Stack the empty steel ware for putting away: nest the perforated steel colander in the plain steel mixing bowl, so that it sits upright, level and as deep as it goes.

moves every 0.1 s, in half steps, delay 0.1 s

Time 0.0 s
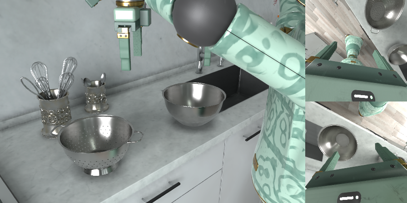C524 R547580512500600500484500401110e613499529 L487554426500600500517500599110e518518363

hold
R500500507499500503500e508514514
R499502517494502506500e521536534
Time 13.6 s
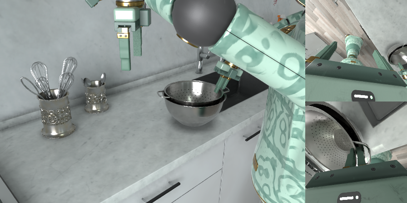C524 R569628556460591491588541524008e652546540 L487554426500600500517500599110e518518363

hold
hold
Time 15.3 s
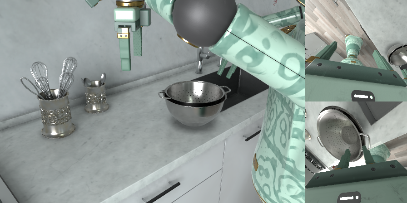C524 R574605556461592492588540524062e659537531 L487554426500600500517500599110e518518363

R500472500
R501488502500500500500
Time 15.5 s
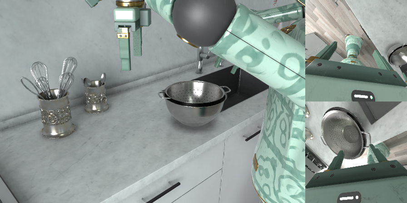C524 R574601556460591492588541524080e660536530 L487554426500600500517500599110e518518363

hold
hold
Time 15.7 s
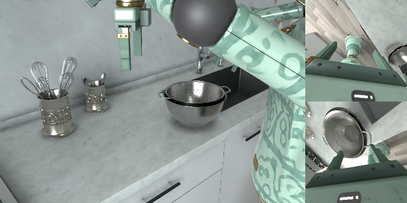C524 R574600557460592492588540524080e660536530 L487554426500600500517500599110e518518363

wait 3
R500502500
hold
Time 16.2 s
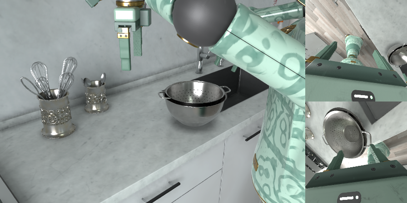C524 R574600557460591492588540524080e660536530 L487554426500600500517500599110e518518363

hold
hold
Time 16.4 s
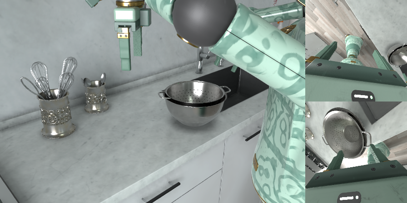C524 R574600557460591492588540524080e660536531 L487554426500600500517500599110e518518363

hold
hold
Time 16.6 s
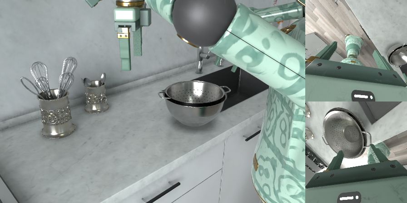C524 R574600557460591492588540524080e660536531 L487554426500600500517500599110e518518363

hold
hold
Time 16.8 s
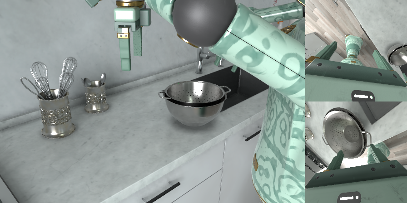C524 R574600557460591492588540524080e660536531 L487554426500600500517500599110e518518363

hold
hold
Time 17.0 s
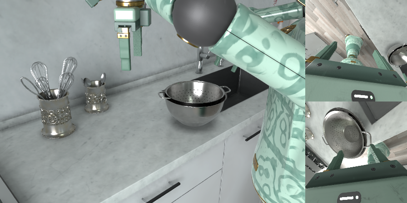C524 R574600557460591492588540524080e660536531 L487554426500600500517500599110e518518363

done
